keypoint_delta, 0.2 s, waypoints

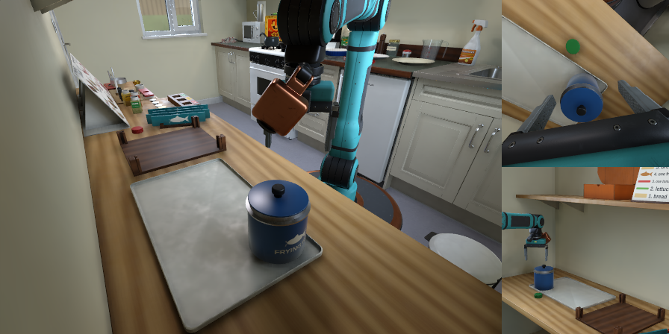R 93 226 482, 0 100 0, 98 0 -19, 110. Camera 440, -1 51 86, 100 2 0

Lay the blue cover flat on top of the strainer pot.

R516496527499500500499500500
